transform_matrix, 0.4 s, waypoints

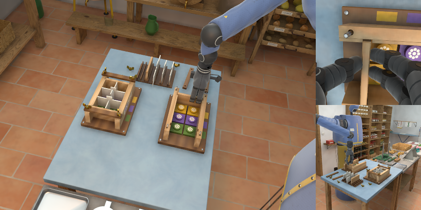R 607 -383 80, 1 -3 -100, -25 97 -3, 7, tips 0 -19 176, 15 10 178, -15 10 178. Base. Camera 413 602 1108, 24 -62 -75, -89 -45 9
matrix: -0.969 -0.246 0.015 0.607 -0.246 0.969 -0.029 -0.383 -0.007 -0.032 -0.999 0.080; gripper: 0.007; thumb: 0.000 -0.019 0.176; index: 0.015 0.010 0.178; middle: -0.015 0.010 0.178
base: 0.000 0.000 0.000

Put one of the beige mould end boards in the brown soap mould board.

matrix: -0.969 -0.246 0.018 0.607 -0.246 0.969 -0.028 -0.382 -0.010 -0.031 -0.999 0.072; gripper: 0.000; thumb: 0.000 -0.012 0.174; index: 0.015 0.004 0.176; middle: -0.015 0.003 0.175
